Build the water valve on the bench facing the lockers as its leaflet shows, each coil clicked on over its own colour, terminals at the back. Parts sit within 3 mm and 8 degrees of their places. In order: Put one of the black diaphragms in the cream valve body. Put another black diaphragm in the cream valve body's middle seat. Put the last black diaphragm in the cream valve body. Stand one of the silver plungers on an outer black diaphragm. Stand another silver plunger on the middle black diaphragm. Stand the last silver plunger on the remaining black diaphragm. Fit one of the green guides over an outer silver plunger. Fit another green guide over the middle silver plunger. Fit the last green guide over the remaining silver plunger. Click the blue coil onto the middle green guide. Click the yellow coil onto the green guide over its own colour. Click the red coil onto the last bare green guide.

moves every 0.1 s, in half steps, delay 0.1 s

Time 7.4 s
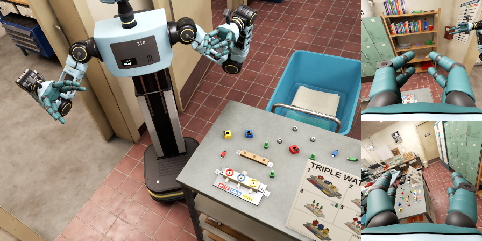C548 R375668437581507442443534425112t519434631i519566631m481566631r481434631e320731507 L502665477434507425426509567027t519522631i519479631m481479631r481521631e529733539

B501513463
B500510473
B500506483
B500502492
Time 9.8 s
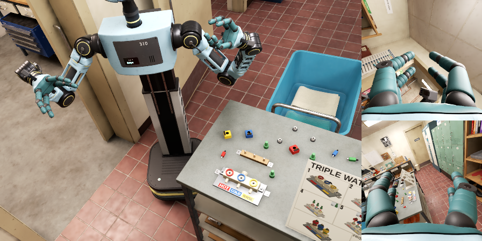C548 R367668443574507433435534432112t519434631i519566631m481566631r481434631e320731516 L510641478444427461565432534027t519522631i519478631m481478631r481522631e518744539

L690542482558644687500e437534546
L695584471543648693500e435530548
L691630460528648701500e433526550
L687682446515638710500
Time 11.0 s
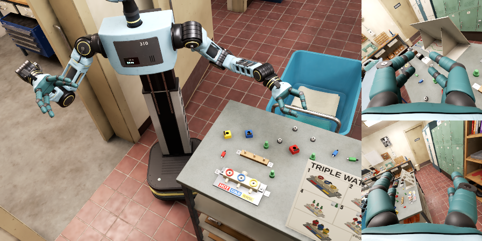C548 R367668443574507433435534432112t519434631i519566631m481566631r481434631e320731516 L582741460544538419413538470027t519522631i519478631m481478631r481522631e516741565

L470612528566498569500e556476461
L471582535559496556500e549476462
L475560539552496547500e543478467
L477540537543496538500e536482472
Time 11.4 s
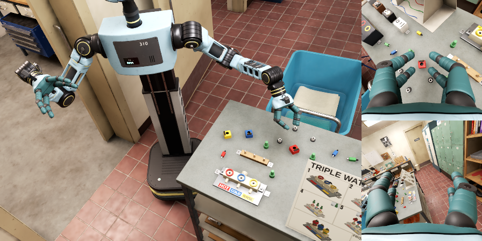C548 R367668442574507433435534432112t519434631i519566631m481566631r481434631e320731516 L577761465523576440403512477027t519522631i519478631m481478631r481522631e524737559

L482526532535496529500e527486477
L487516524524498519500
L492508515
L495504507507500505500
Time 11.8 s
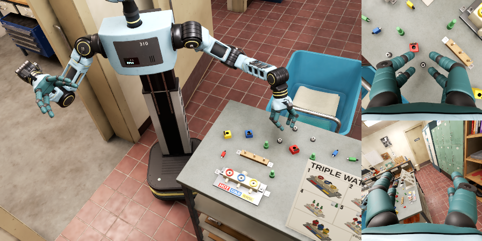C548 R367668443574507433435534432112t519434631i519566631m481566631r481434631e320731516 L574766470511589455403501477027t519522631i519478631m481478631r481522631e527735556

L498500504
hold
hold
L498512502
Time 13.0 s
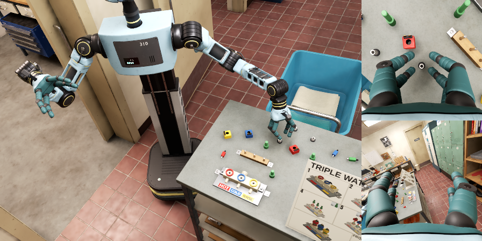C548 R367668442574507433435534432112t519434631i519566631m481566631r481434631e320731516 L573783468510590457403500477027t519522631i519478631m481478631r481522631e524739555

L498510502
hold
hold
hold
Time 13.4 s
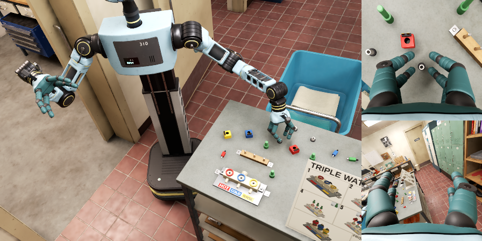C548 R367668443574507433435534432112t519434631i519566631m481566631r481434631e320731516 L573785468511590457403500477027t519522631i519478631m481478631r481522631e523739555

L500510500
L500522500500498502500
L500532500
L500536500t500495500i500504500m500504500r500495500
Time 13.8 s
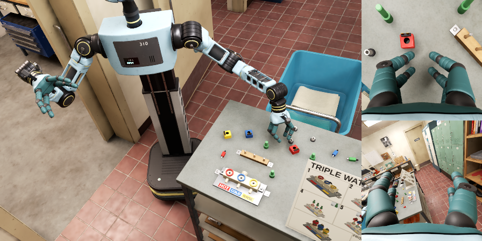C548 R367668443574507433435534432112t519434631i519566631m481566631r481434631e320731516 L573787468510590457403500476027t519522631i519478631m481478631r481522631e523740554

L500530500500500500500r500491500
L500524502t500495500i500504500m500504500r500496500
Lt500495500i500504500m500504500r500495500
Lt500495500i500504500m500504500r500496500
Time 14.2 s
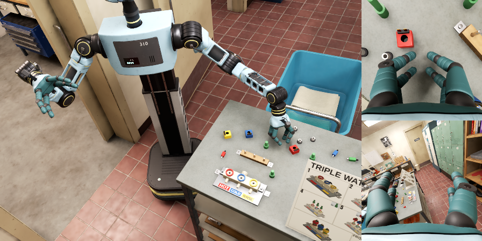C548 R367668443574507433435534432112t519434631i519566631m481566631r481434631e320731516 L574792468510590457403500476018t519516631i519482631m481482631r481516631e522740553

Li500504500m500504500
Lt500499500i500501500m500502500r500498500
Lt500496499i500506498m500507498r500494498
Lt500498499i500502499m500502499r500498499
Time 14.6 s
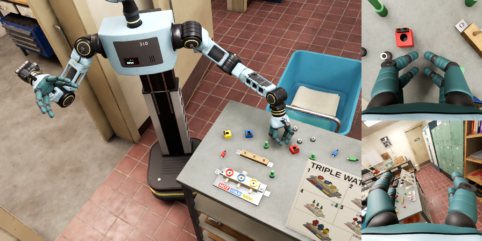C548 R367668443574507433435534432112t519434631i519566631m481566631r481434631e320731516 L574793468510590457403500476009t519512631i519486631m481487631r481511631e522740553

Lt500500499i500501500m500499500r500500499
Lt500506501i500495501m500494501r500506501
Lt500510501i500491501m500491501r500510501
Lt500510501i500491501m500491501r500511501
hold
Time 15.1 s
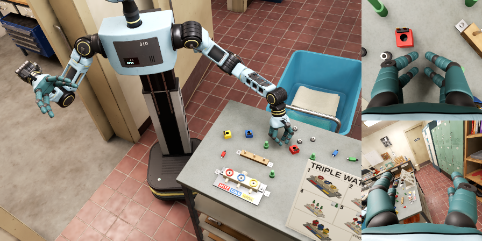C548 R367668443574507433435534432112t519434631i519566631m481566631r481434631e320731516 L574793468510590457403500476019t519518631i519483631m481482631r481516631e522740553

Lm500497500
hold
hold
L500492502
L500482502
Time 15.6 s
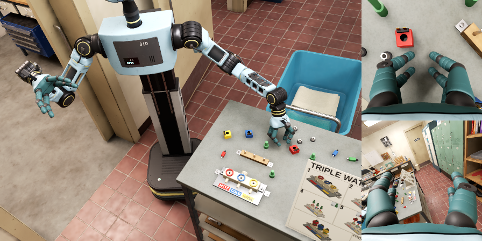C548 R367668443574507433435534432112t519434631i519566631m481566631r481434631e320731516 L574793468510590457403500476027t519522631i519479631m481478631r481522631e522740553

L500470502
L500462502
L498464502
L498472502
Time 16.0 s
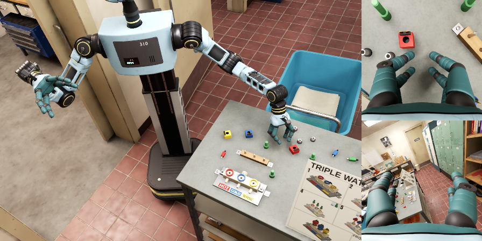C548 R367668443574507433435534432112t519434631i519566631m481566631r481434631e320731516 L574788468510590457403500476027t519522631i519478631m481478631r481522631e523740554

L498480502
hold
hold
L500498502
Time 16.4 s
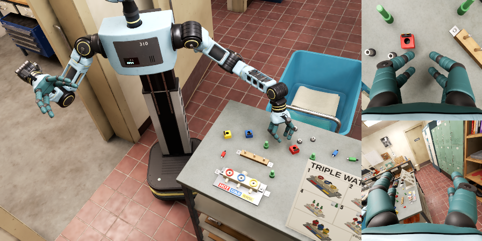C548 R367668443574507433435534432112t519434631i519566631m481566631r481434631e320731516 L574785468510590457403500476027t519522631i519478631m481478631r481522631e523739554

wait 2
L510484501500496500500
L524472499498492500500
L559470496496482498500e525484479
L590478492496474498500
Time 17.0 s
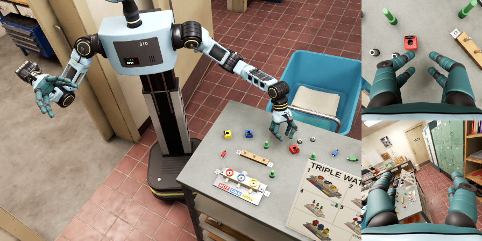C548 R367668443574507433435534432112t519434631i519566631m481566631r481434631e320731516 L577782468512589457404500472027t519522631i519478631m481478631r481522631e525738553

L606494490494470497500
L602506491494472497500
L575518494496478498500
L547522498499484496500
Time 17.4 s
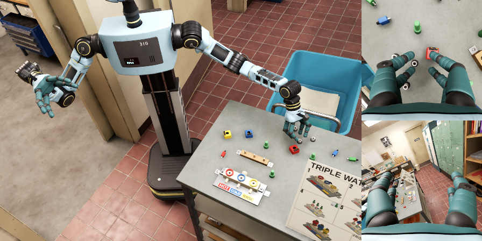C548 R367668442574507433435534432112t519434631i519566631m481566631r481434631e320731516 L593783466519588457409499458028t519522631i519478631m481478631r481522631e530735545

L520518501
hold
hold
hold
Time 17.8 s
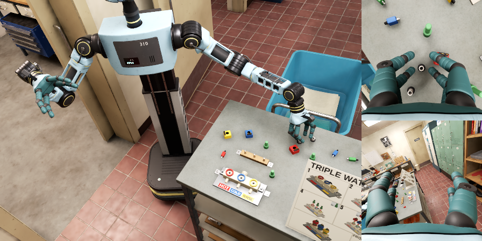C548 R367668443574507433435534432112t519434631i519566631m481566631r481434631e320731516 L596785465522588458411500455028t519522631i519478631m481478631r481522631e530735543

hold
L500510502498498502500
L499522504
L499532504
L499534504t500494500i500505500m500505500r500494500
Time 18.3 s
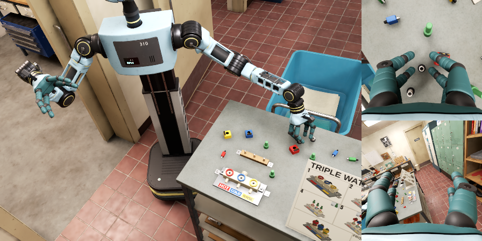C548 R367668443574507433435534432112t519434631i519566631m481566631r481434631e320731516 L596787466521588457411499454028t519522631i519478631m481478631r481522631e529735542

L500530502r500490500
L498522502t500494500i500505500r500495500
L498512502t500494500i500505500m500505500r500495500
Li500505500m500505500r500497500
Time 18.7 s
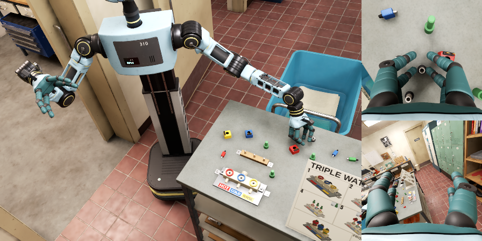C548 R367668443574507433435534432112t519434631i519566631m481566631r481434631e320731516 L596792466521588457411499454016t519516631i519483631m481483631r481516631e529736541

Lt500499500i500502500m500502500r500499500
Lt500496498i500506498m500505498r500494498
Lt500499500i500501500m500503500r500498500
hold
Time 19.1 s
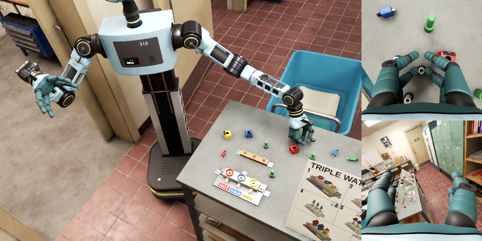C548 R367668443574507433435534432112t519434631i519566631m481566631r481434631e320731516 L596793466522588457411499454007t519511630i519488630m481486631r481513631e529736541

Lt500501501
Lt500501500m500503500r500498500
hold
Lm500503499r500497499
L500500502m500503499
L500494502r500496499
L498476502m500503499
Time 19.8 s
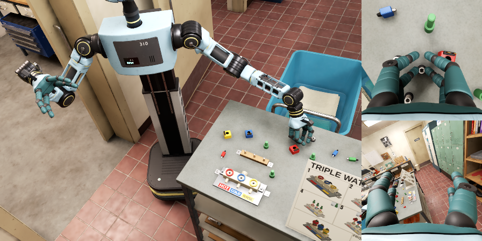C548 R367668443574507433435534432112t519434631i519566631m481566631r481434631e320731516 L596792466521588457411499454009t519512631i519488631m481487632r481514632e529736541

L491454495m500504499
L473434478500502500500r500496498
L451426459r500495498
L427432438500504500500m500504498
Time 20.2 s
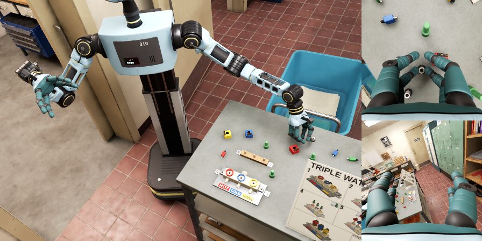C548 R367668443574507433435534432112t519434631i519566631m481566631r481434631e320731516 L593784463521588457411499454009t519512631i519488631m481487632r481513631e529736542

L411446424e496504481
L402460415500504500500
L399472410500504500500m500505498r500495498
L397482410500506500500
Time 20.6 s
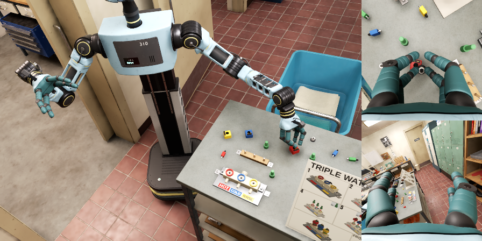C548 R367668442574507433435534432112t519434631i519566631m481566631r481434631e320731516 L578777449521588457410500456009t519512631i519488631m481487631r481513631e528737539

L397488410
L397492410500506500500r500495498
L395494408
L395496408498504500500r500494498
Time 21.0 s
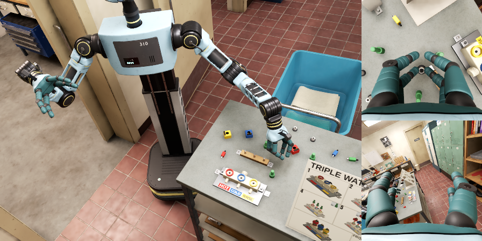C548 R367668443574507433435534432112t519434631i519566631m481566631r481434631e320731516 L562776434520588457409501458009t519512631i519488631m481487631r481513631e524739529

L397498408498504500500m500506498
L397500410498506500500
L402502417
L413506426
